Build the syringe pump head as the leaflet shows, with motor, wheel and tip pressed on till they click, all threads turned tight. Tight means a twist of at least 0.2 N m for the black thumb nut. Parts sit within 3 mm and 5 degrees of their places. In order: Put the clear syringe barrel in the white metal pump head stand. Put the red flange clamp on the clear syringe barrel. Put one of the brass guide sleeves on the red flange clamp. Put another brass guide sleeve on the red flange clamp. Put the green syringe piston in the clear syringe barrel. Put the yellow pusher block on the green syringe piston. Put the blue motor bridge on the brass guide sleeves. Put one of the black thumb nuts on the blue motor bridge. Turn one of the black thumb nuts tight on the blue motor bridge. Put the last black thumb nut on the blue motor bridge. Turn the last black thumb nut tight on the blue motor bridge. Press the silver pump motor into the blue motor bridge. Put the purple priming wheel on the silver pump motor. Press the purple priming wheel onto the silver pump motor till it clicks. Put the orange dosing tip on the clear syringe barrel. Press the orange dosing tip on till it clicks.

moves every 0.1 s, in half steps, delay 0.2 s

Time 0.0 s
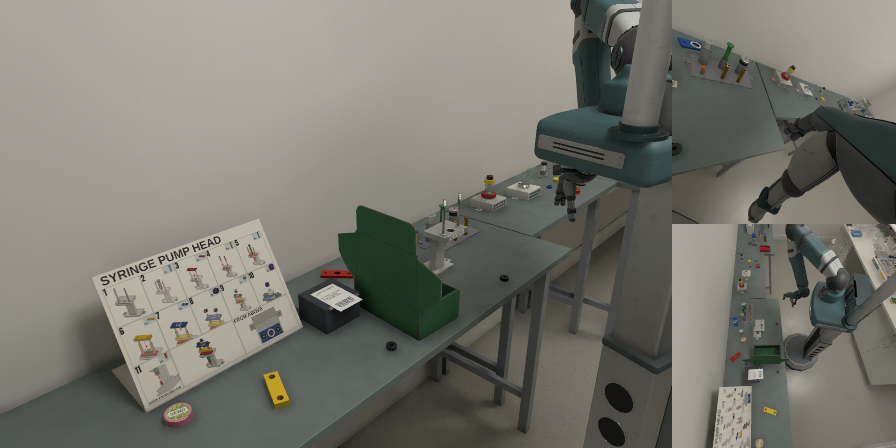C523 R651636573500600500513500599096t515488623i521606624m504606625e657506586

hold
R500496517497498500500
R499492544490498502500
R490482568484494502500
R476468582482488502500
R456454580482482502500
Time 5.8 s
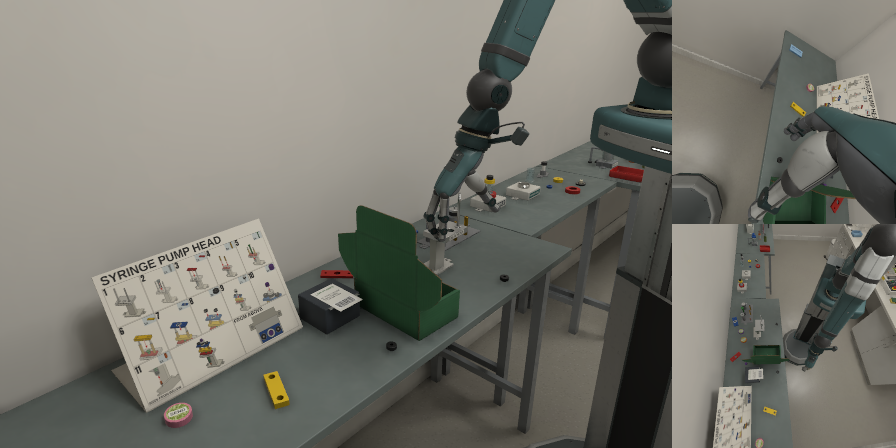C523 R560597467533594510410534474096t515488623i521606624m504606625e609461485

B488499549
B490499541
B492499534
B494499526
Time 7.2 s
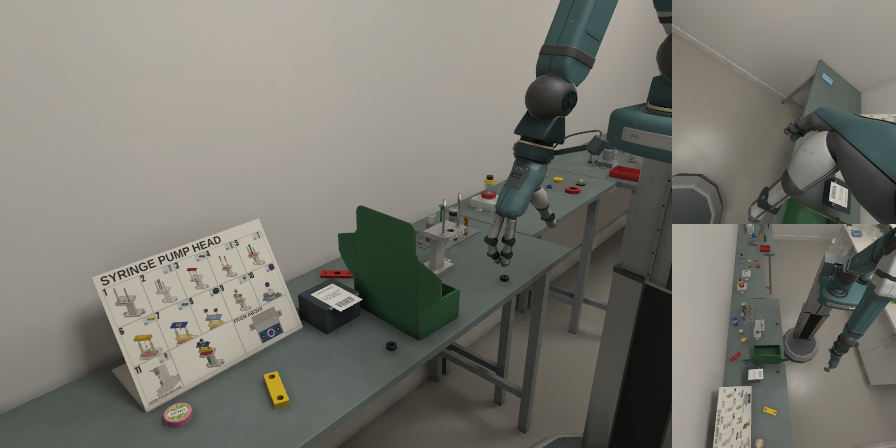C523 R576597448531594516417534456096t515488623i521606624m504606625e621461475

E460493
E429487
E397482
E370477
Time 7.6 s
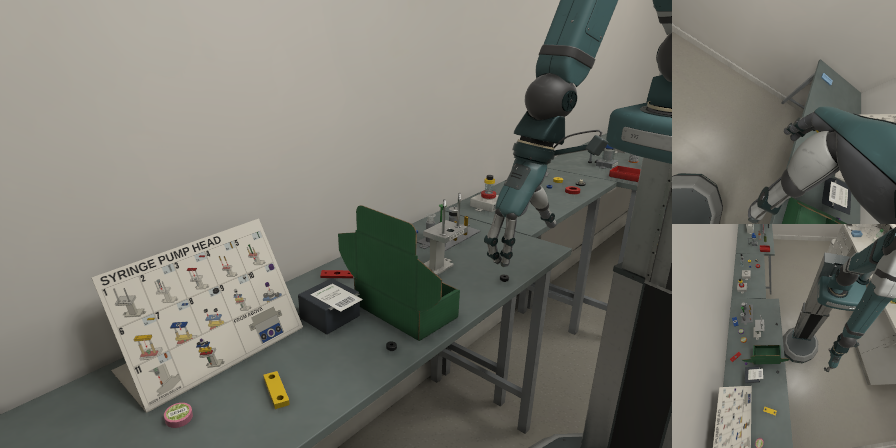C523 R576597448531594516417534456096t515488623i521606624m504606625e621461475

E350473
E338471
E334471
E339472
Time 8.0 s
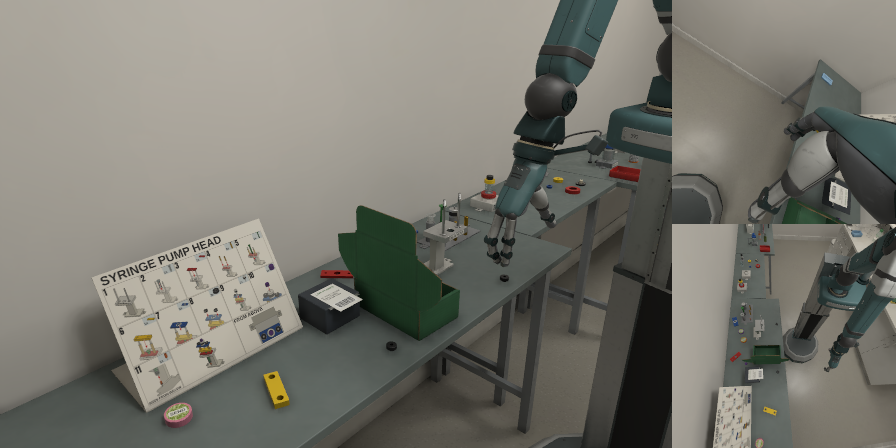C523 R576597448531594516417534456096t515488623i521606624m504606625e621461475

E354474
E377478
E406483
E440489
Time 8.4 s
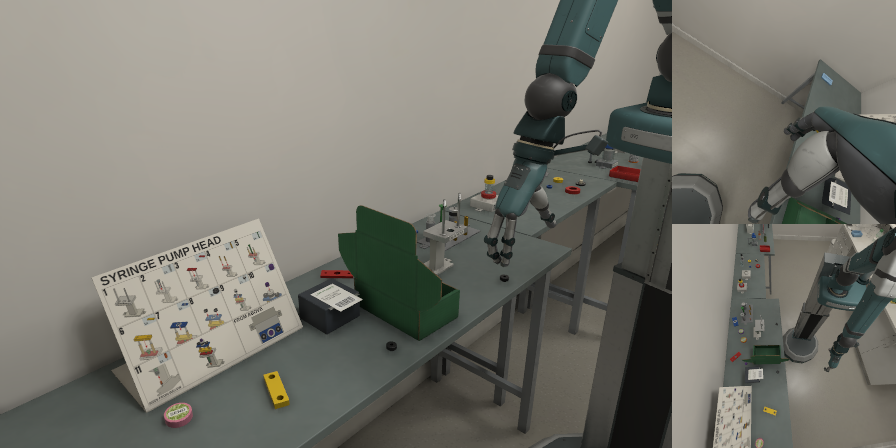C523 R576597448531594516417534456096t515488623i521606624m504606625e621461475

hold
hold
hold
hold
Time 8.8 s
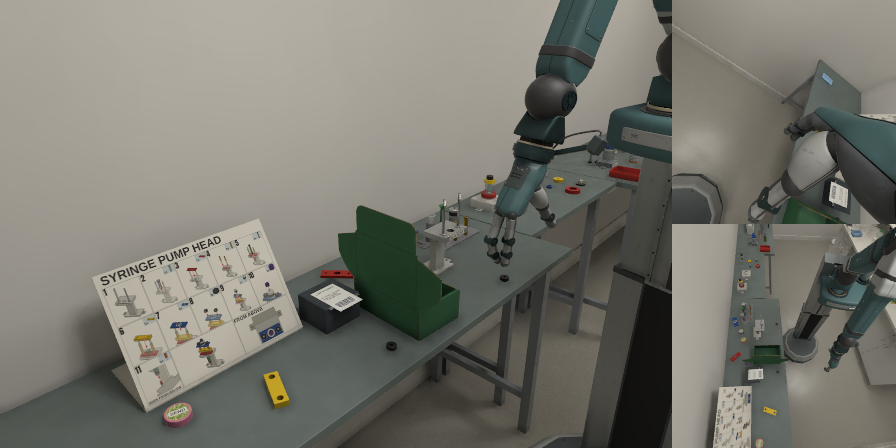C523 R576597448531594516417534456096t515488623i521606624m504606625e621461475

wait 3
Rm500497500
Ri498500500m500480498
Ri496500500m500453483
Ri495500500m502445459
Rm502462454
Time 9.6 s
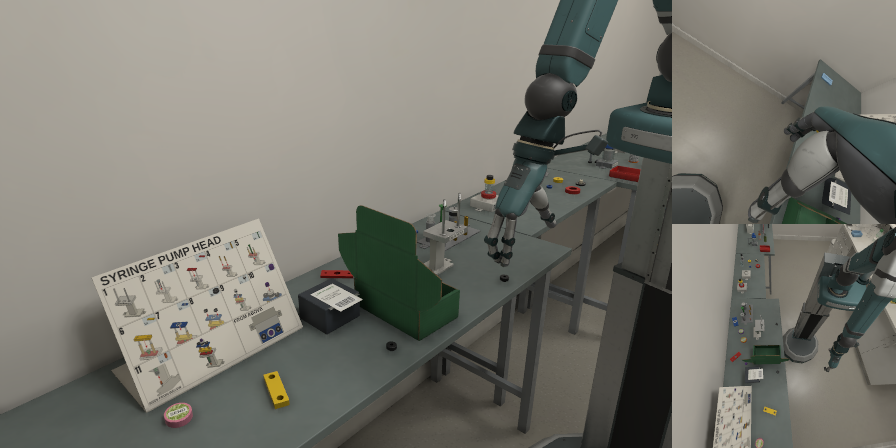C523 R576597448531594516417534456096t515488623i520606624m504592624e621461475

Ri498500500m502485468
hold
Rm500499496
Rt500502501i500498501
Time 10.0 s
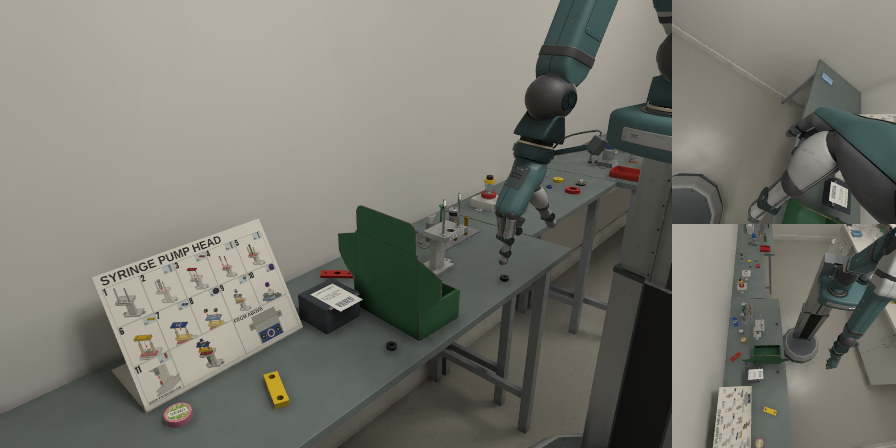C523 R576597448531594516417534456071t515488623i516605624m506544577e621461475

R495494521498506504500t500512501i500489501
R487484548497514508500i500489501
R479474577495520513500t500512501i499487497
R473468597494526517500t500507499i499487489
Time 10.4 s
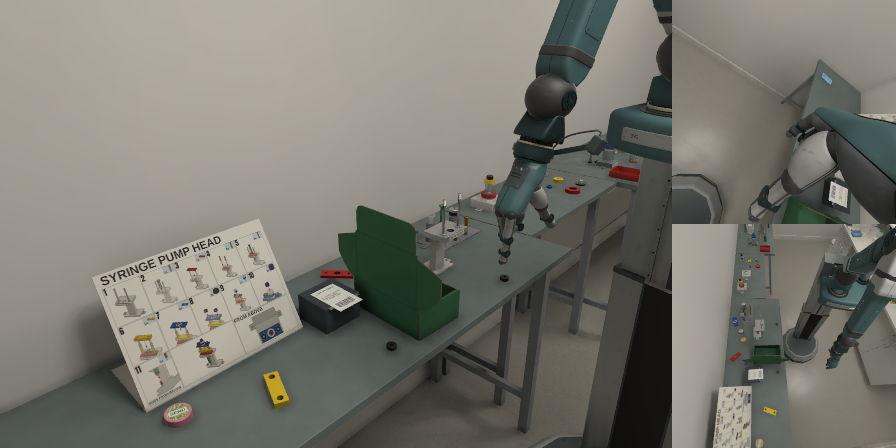C523 R575596450529595514415533459062t515493624i516597625m506543574e622460478

R473466605495530518500t500504498i501486483
R473466608495530518500t500506493i501491486
R474468610498530518500t500511485i500497493
R474468612499528520500t500510484i500499498
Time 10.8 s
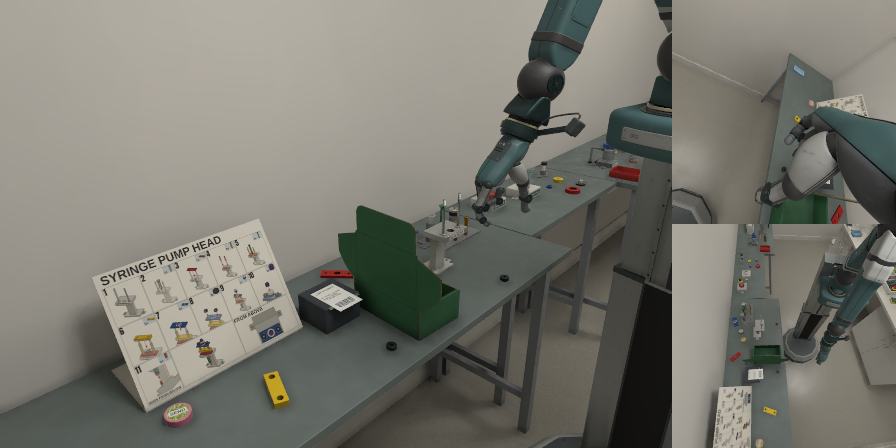C523 R570590469520598505406521475042t515504624i516579611m506543574e627454489

R475468614501528518500t500506493i500498499
R478468614501530518500t500506503i501491498m500500498
R481468614501530518500t500499500i500501500m501500500
R484468614504528519500t500502498i500499500m500500499
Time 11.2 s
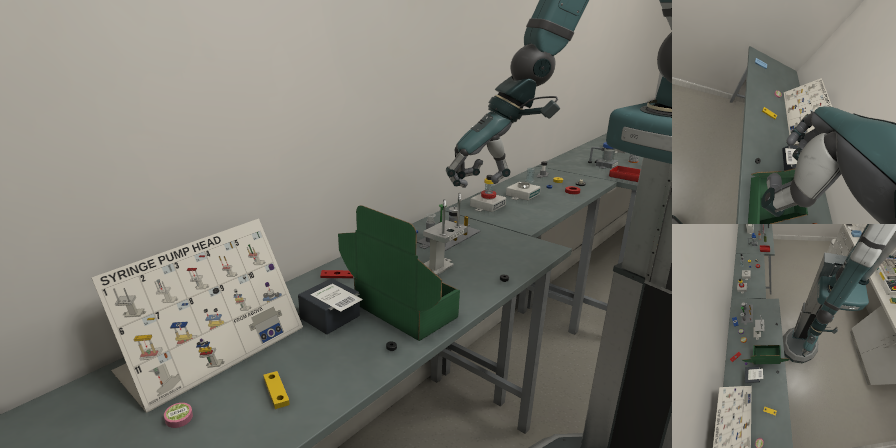C523 R564583490507600501400507495029t516516610i516576607m506543574e632451498

R487470614504528519500t500499494i499505501m500500501
R489472614505528517500
R494472616505528517500
R498472615507528516500
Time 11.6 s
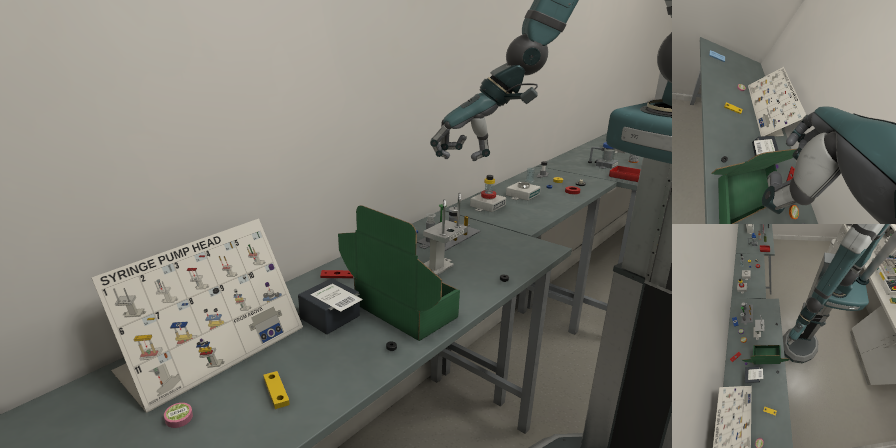C523 R560577512494600501401494516027t516517608i516576607m506543574e636450504

R504474615507528516500
R506474615507526513500
R509476615507526513500
R512476615507526510500
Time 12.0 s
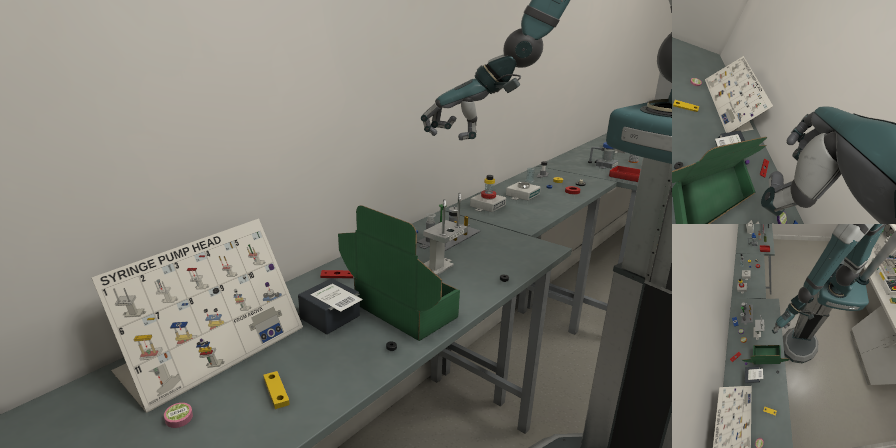C523 R559571535484598507408483534029t516517607i516577607m506543574e639449509

R515478615505526509500
R515478615505524506500
R518480615505524506500
R521482615504524504500
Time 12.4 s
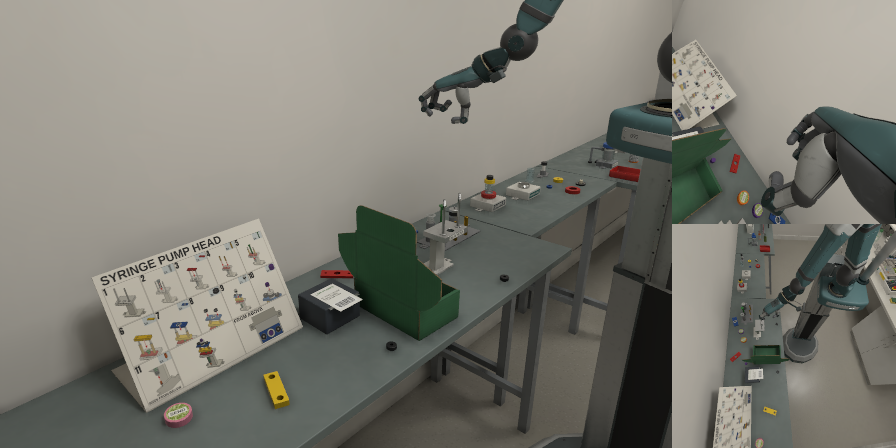C523 R560566558479597513417475549029t516517607i516577607m506543574e640450515

R521482615501524501500
R522482614499522499500
R523482615497522497500
R525484614497520497500
